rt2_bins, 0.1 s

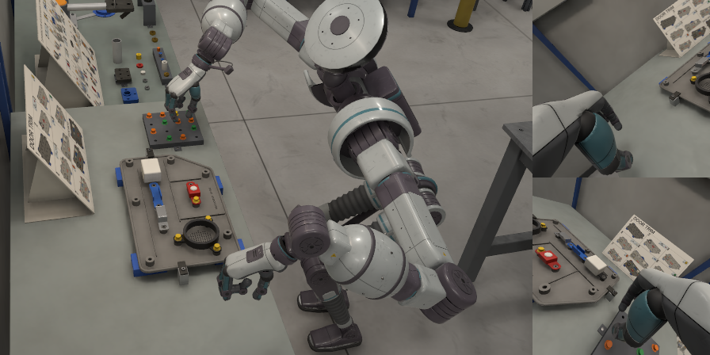R 617 -120 139, 0 0 -100, 92 38 0, 14, tips 21 34 153, 23 82 155, 9 55 93. L 518 665 194, 1 -1 -100, -100 2 -1, 29, tips 22 -24 153, 22 -93 155, 9 -54 92. Base. Camera 717 1616 1348, -17 -75 -64, -98 14 10

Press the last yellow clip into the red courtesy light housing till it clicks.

0 130 109 128 128 128 130 226 128 128 128 128 128 128 128 128 128 128 128 128 128 128 128 193 128 128 128 128 128 128 128 128 128 128 128 128
